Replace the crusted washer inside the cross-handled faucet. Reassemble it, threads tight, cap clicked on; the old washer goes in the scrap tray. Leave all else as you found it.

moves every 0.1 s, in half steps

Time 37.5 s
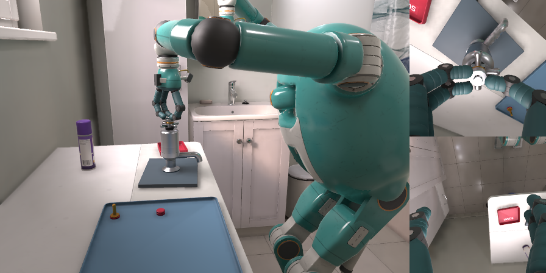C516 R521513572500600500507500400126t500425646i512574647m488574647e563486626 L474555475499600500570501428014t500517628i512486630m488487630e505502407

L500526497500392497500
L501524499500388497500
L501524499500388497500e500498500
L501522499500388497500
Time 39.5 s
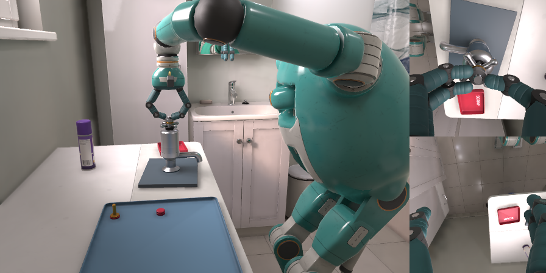C516 R520513572500600500507500400126t500425646i512574647m488574647e563486626 L474554475499600500401499486013t500517629i512486631m488487631e507491408

L500504497501388499500
L500504497500388497500
L501502499500388497500
L501502499499390499500t500486491i500513493m500512493e503482503
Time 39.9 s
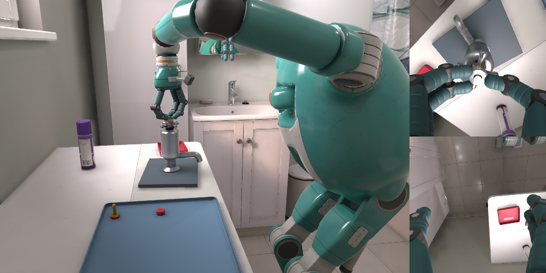C516 R520513572500600500507500400126t500425646i512574647m488574647e563486626 L474554475500600500444500417013t500517630i512486631m488487631e507489408

L501502499500400500500t500495497i500505498m500504498
L501502499500414500500t500501500i500499500m500499500
L501502499500440500500t500502500i500498500m500498500
L500502500500472500500t500504500i500496500m500496500
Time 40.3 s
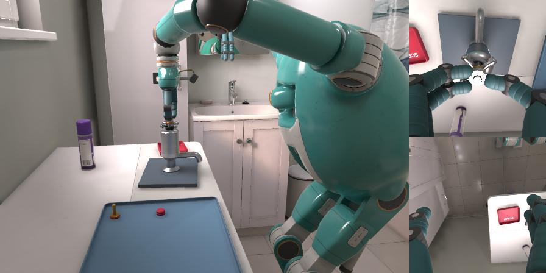C516 R520513572500600500507500400126t500425646i512574647m488574647e563486626 L474554475500600500506500400015t500518629i512485631m488485631e508486409

L500502500500532500500t500505500i500495500m500495500
L500500500500584500500t500505500i500493500m500493500
L499500499500606500500e497510497
L499500499500610500500m500497499
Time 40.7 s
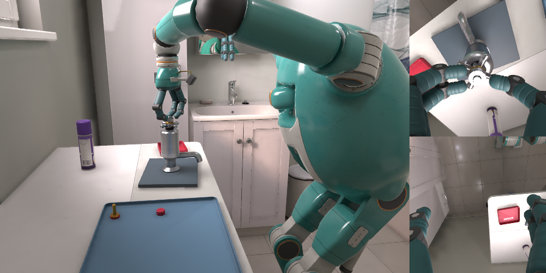C516 R520513572500600500507500400126t500425646i512574647m488574647e563486626 L474554475500600500448500415027t500523629i512479631m488479631e507488409

L500500500500610500500
L500500500500610500500
L499500501500610500500
L500502500500612500500
